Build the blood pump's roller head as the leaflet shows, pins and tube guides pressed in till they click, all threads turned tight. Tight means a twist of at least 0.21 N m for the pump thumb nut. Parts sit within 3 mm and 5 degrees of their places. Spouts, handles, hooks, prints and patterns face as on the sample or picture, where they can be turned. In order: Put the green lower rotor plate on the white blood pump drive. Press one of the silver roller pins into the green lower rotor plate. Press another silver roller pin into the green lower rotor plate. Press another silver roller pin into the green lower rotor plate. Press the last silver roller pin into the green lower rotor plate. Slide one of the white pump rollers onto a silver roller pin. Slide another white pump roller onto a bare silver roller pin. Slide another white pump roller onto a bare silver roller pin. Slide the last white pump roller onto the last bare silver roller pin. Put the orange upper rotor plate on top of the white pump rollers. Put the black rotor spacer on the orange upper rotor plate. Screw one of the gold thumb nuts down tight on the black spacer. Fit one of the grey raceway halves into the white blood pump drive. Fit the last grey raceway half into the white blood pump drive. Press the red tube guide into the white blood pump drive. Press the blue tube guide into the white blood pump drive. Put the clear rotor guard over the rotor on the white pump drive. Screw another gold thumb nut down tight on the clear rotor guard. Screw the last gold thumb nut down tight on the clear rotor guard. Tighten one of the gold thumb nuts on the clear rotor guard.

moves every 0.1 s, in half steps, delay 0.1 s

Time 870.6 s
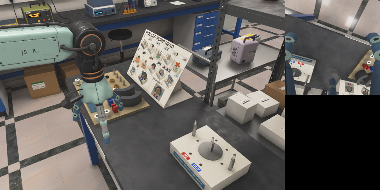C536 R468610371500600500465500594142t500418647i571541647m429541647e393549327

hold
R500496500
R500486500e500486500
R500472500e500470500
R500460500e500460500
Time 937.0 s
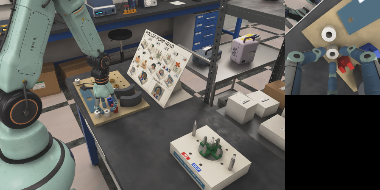C536 R454662448500600500557500582029t500478647i520512647m481511647e434521419

Rt500505500m505497500
Rt500505500i495497500m503498500
Rt500503498i496497498m505497497
Rt500508496i489494494m512493493
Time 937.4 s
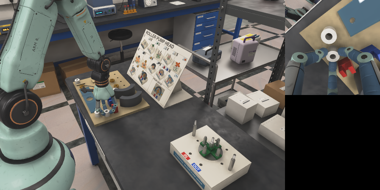C536 R454663448500600500557500582024t500481648i518510648m483510648e434521419

Rt500513493i484491490m517490489
R500496500i484491490
R503476500i484491491m516490491
R507456495
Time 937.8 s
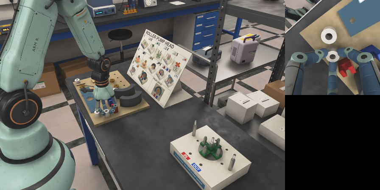C536 R454663448500600500557500582021t500482646i517509646m485509646e433520417

R528442482500502500500
R550440467500506500500
R571450456500516500500
R582464447500526500500
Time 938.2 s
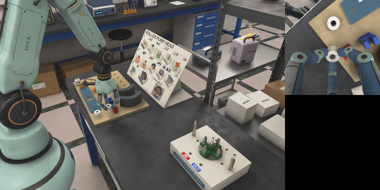C536 R462650443500600501559500580021t500482646i517509646m484509646e430515406

R584476444499528499500
R586480443499530499500
R587482444499530499500
R586484446499530499500
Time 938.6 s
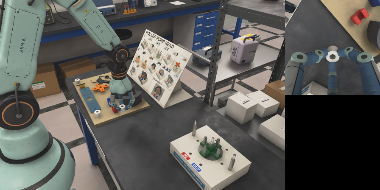C536 R480645430500600501576499565021t500482646i517509646m484509646e435515401

R584484444499530499500
R586482443499530499500
R584484444497528500500
R587484444499528499500
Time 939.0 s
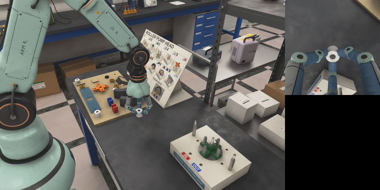C536 R499641418500600501588500547021t500482646i517509646m484509646e443517397

R588484443499530499500
R587482444499530499500
R584482444499530499500
R586482443500530500500
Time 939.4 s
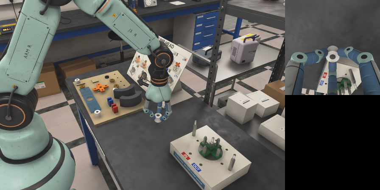C536 R518637406500600500597500526021t500482646i517509646m484509646e452521393

R587482444500528500500
R586484446499528499500
R584484444499530499500
R584484444499530499500t500513494i485491492m515490492
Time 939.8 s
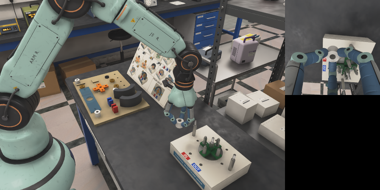C536 R537633393499600500600501504021t500482646i517509646m484509646e464529388

R584484444500528497500
R587488444500528497500
R582504447499524499500
R569524455500518500500
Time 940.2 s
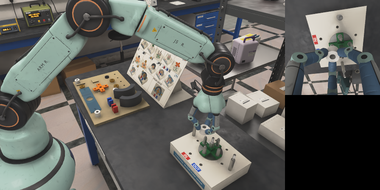C536 R555630381500600500598500482021t500482646i517509646m484509646e475541382

R547540470
R522546488
R506528497
R500508500
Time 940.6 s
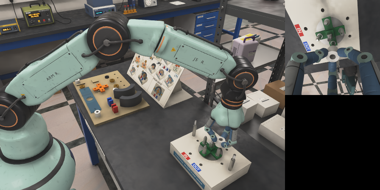C536 R564638375499600501597501477021t500482646i517509646m484509646e482549379

R499500501499500499500
hold
R500500500
hold
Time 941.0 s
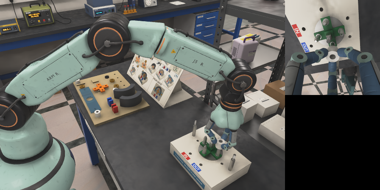C536 R564638376500600500597500477021t500482646i517509646m484509646e482549380

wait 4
R500504497501500501500
R500508497502500504500
R501512499
R501514501
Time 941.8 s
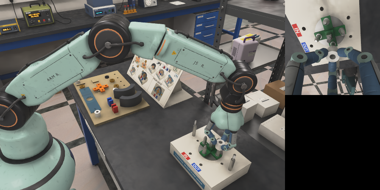C536 R564640375498600501597502477021t500482646i517509646m484509646e483551379

R499516501
R499518501
R500518500
R501520499
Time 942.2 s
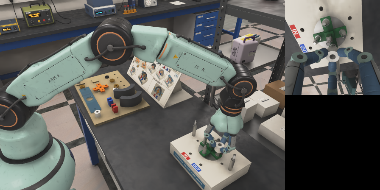C536 R564643375498600501597502477021t500482646i517509646m484509646e484552379

R500518500
R500516500
R500512500
R500508500
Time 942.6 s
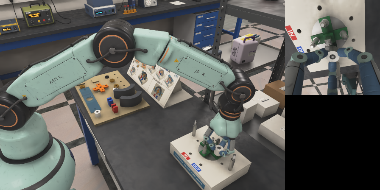C536 R564647375498600501597502477021t500482646i517509646m484509646e484554379

R500504500
hold
hold
Rt500510495i489493494m511493494
Rt500504498i496497498m504498498
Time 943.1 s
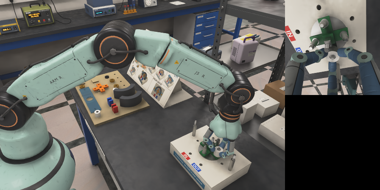C536 R564648375498600501597502477021t500482646i517509646m484509646e485554379

Rt500499500i501501500m499500500
Rt500497500i503502500m497501500
Rt500496500i503502500m497502500
Rm498501500
